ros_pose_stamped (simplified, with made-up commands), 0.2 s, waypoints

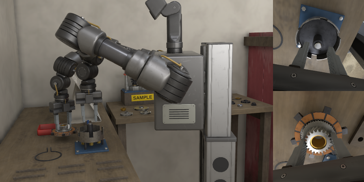R 568 -137 887, 0 0 -100, -70 -72 0, 51. L 416 -30 949, 0 0 -100, -96 -27 0, 40. Base. Camera 113 1276 1293, 7 -98 -17, -100 -7 -3
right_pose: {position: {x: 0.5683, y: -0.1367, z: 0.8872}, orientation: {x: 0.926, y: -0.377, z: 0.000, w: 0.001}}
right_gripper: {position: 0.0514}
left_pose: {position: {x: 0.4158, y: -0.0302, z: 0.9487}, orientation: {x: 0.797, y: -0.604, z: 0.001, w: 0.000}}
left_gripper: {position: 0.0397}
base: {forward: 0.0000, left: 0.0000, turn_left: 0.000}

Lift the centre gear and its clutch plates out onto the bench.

right_pose: {position: {x: 0.5679, y: -0.1359, z: 0.8750}, orientation: {x: 0.926, y: -0.377, z: 0.000, w: 0.001}}
right_gripper: {position: 0.0415}
left_pose: {position: {x: 0.4154, y: -0.0296, z: 0.9230}, orientation: {x: 0.797, y: -0.605, z: 0.001, w: 0.000}}
base: {forward: 0.0001, left: 0.0000, turn_left: -0.001}
